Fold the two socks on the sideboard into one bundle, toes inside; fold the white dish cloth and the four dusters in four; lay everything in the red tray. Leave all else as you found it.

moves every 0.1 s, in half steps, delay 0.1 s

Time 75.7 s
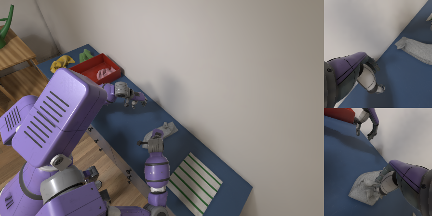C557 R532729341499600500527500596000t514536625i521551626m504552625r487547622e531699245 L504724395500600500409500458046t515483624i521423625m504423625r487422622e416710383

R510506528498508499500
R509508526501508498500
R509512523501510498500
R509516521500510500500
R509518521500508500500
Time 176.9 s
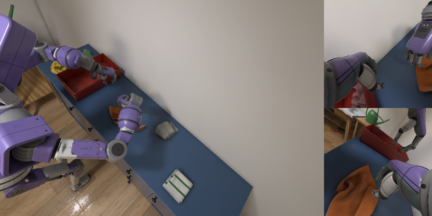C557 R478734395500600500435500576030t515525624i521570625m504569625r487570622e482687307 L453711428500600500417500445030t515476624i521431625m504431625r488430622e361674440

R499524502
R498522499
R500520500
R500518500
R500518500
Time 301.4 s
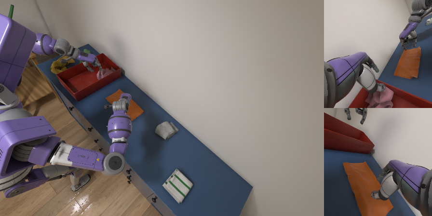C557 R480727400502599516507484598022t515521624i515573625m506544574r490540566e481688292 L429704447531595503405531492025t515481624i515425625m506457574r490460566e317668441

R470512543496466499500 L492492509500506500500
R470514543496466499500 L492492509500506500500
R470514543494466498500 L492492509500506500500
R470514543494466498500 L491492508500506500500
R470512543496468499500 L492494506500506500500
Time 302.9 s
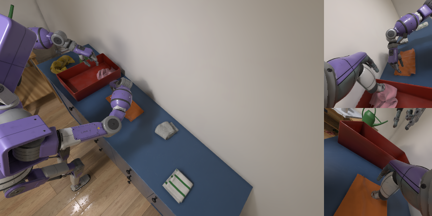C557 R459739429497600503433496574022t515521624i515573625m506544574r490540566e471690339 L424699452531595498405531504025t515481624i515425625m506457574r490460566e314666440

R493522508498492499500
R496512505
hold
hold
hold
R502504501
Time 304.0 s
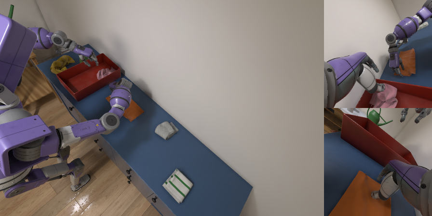C557 R458745430498600501429498570022t515521624i515573625m506544574r490540566e467691343 L424698452531595498405532504025t515481624i515425625m506457574r490460566e314666440

R498510499498500499500
hold
hold
Rt500503500i500497500
R500508500t500506500i500495500
hold
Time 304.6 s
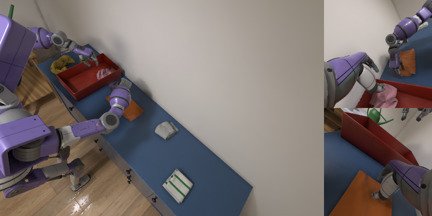C557 R458745430500600500429499570022t515521624i515572625m506544574r490540566e467691344 L424698452532595498405532504025t515481624i515425625m506457574r490460566e314666440

Ri500495500
Rt500505500i500495500
Rt500505500i500495500
Rt500505500i500495500
Rt500505500i500495500
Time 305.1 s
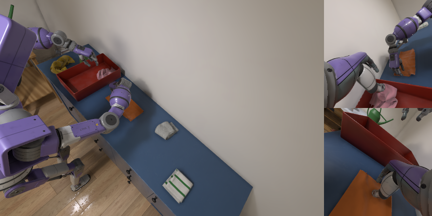C557 R458745430500600500429500570013t515525625i516565626m506544574r490540566e467691344 L424698452531595498405532504025t515481624i515425625m506457574r490460566e314666440

Rt500506500i500495500
Rt500506500i500494500
Rt500506500i500494500
Rt501506500i501494500
Rt501507499i501493499
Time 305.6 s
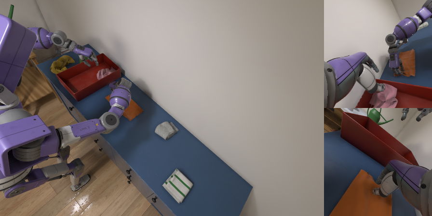C557 R458745430500600500429499570004t514531625i516558626m506544574r490540566e467691344 L424698452532595498405532504025t515481624i515425625m506457574r490460566e314666440

Rt500502499i501492498
Ri501492498
Rt501506499i501496499
Rt501511498i501493498m500500498r500500498
Rt502513496i502491496m500500497r500500497
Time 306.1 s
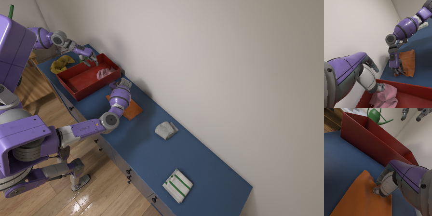C557 R458745431499600500429499570000t514532624i517551625m506544574r490540566e467691344 L424698452532595498405532504025t515481624i515425625m506457574r490460566e314666440

Rt502513496i502490496m500500497
Rm500500497r500500497
R497508500t502512497m500500497r500500497
Rm500500497
R497508500m500500497r500500497
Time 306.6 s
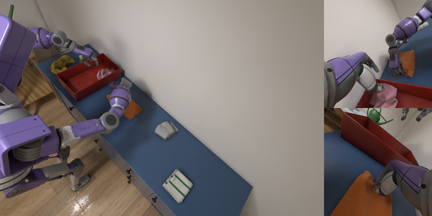C557 R458745431499600501429499570000t514535624i518551625m506544569r490540561e467691344 L424698452531595498405532504025t515481624i515425625m506457574r490460566e314666440

R499508502m500500497
Rm500500497r500501497
R497508500m500500497
R497508500
R497508500m500501498r500501499
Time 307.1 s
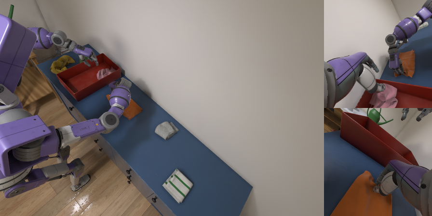C557 R458745431499600500429499570000t514535624i518552625m506544565r490541557e467691344 L424698452531595498405532504025t515481624i515425625m506457574r490460566e314666440

R496508502
Rr500501499
Rr500501499
R499508502
hold
R496508502
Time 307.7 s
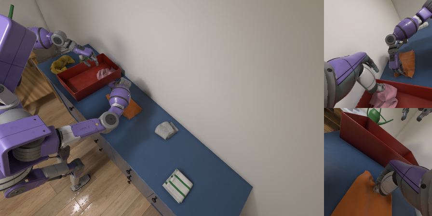C557 R457745431499600500429499570000t514535624i518552625m506545563r490543556e467691345 L424698452531595498405532504025t515481624i515425625m506457574r490460566e314666440

hold
R497508500500500500500
hold
hold
R500500500t502516495i502485494
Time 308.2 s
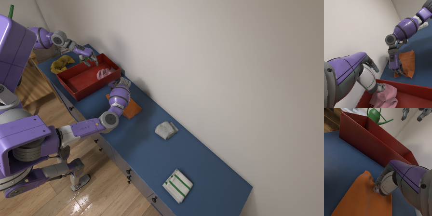C557 R457745432500600501429499570000t514535624i518552625m506545563r490543556e466691345 L424698452531595498405532504025t515481624i515425625m506457574r490460566e314666440

R500494500502500501500t502518494i502483493
R501484498503500503500t502518494
R503476497503500503500i500483492
R503474497503500503500
R503476497503500505500
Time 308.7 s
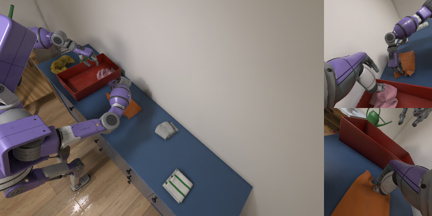C557 R457741431498600502429497570000t514536624i518551625m506545563r490543556e468690343 L424698452532595498405532504025t515481624i515425625m506457574r490460566e314666440

R505472494503500505500
R511472491505500504500
R512472489506500505500
R509474489505500507500
R507484492
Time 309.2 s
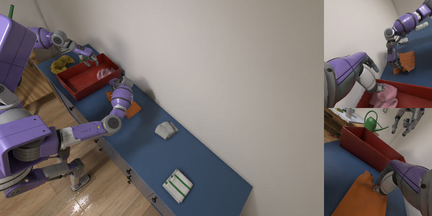C557 R459733429493600507429490570000t514536624i518551625m506545563r490543556e471689339 L424698452532595498405532504025t515481624i515425625m506457574r490460566e314666440

hold
R500500500
hold
R501498498
R508492494503500503500
R516486488505500504500
R519484482506500505500
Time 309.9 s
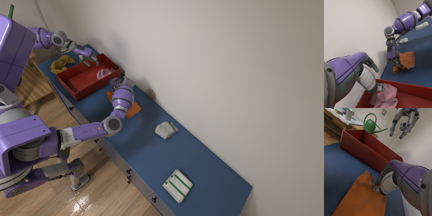C557 R461731428491599508429488570000t514536624i518551625m506545563r490543556e473689337 L424698452532595498405532504025t515481624i515425625m506457574r490460566e314666440

R519484482506500505500
R519484482505500507500
R517484483505500507500
R523488480505500507500e512496476
R525492477506500505500
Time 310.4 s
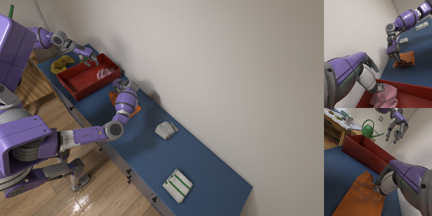C557 R465727424487598513430481569000t514536624i518551626m506545563r490543556e475689332 L424698452532595498405532504025t515481624i515425625m506457574r490460566e314666440

R528492474506500505500
R524492476506500508500
R527492475506500508500
R525496477505500507500
R527500475508500507500
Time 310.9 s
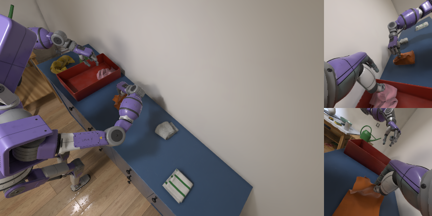C557 R472725417481596519432473568000t514536624i518551626m506545563r490543556e478690325 L424698452532595498405532504025t515481624i515425625m506457574r490460566e314667440

R527504475508500507500
R527504475506500508500
R525504477506500508500
R527506475508500507500
R525506477508500507500
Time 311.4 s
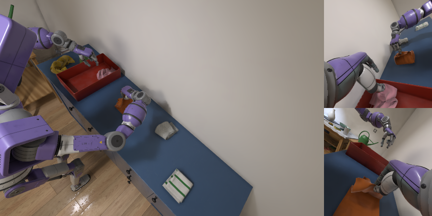C557 R479725411474593525434464566000t514537624i518551626m506545563r490543556e478692320 L424698452532595498405532504025t515481624i515425625m506457574r490460566e314667440

R515504486
R504502495
R500500500
hold
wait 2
R500500500502500501500
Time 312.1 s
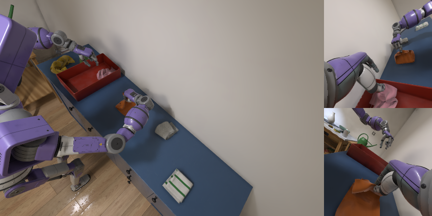C557 R482726408472592528435460565000t514537624i518552626m506545563r490543556e478693318 L424698452531595498405532504025t515481624i515425625m506457574r490460566e314667440

hold
hold
hold
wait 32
R507508495502500501500
R515514489503500503500
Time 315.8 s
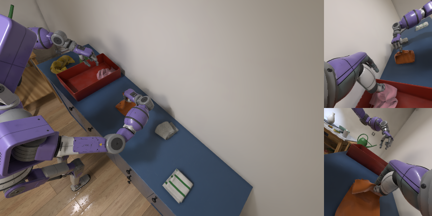C557 R482726408471591529435459564000t514537624i518552626m506545563r490543556e478693318 L424698452531595498405532504025t515481624i515425625m506457574r490460566e314667441

R516518485503500505500
R516518485503500505500
R517516486505500504500
R517516486505500504500
R515518489503500503500
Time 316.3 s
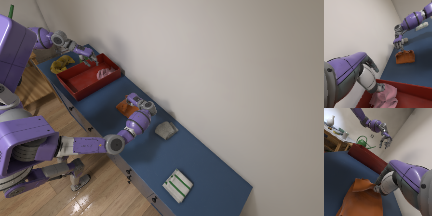C557 R487730404467589532437454563000t514537624i518552626m506545563r490543556e477695318 L424698452531595498405532504025t515481624i515425625m506457574r490460566e314667440

R512518492503500503500
R511518494
R511518494502500501500
R511518494502500501500
R509520492502500501500
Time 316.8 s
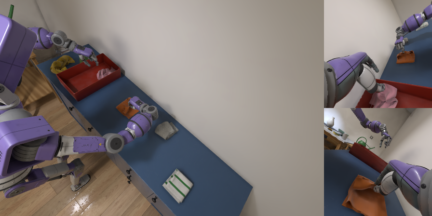C557 R490736402465587535438451561000t514537624i518552626m506545563r490543556e476696320 L424698452531595498405532504025t515481624i515425625m506457574r490460566e314667440

R508522494500500500500
R505522497497500497500
R504522498495500496500
R503522497
R503514497498500499500
